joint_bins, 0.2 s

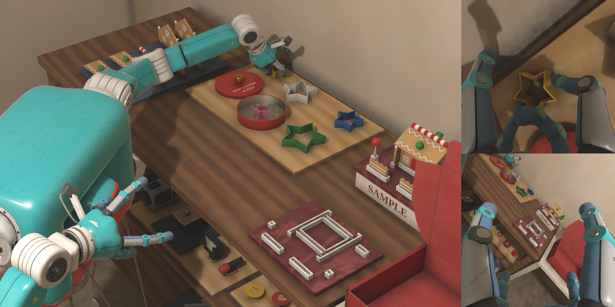R joints 29 74 16 141 117 -51 92, 310 -175 323, 32 91 -28, 94 -34 -5, 126, tips 0 -73 123, 72 0 123, 0 72 123, -72 0 123. L joints -13 70 38 67 -130 71 -65, 268 882 32, 26 48 -84, 88 -47 0, 50, tips 0 31 123, 73 0 123, 0 -32 123, 17 0 79. Torso joints 397. Camera 813 -1088 1204, -27 76 -59, 95 31 -3

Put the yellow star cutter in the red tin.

128 128 128 128 128 128 128 255 128 128 128 128 128 128 128 128 128 128 128 128 129 128 126 127 128 128 127 101 128 128 128 128 128 128 128 128 128 128 128 128 128
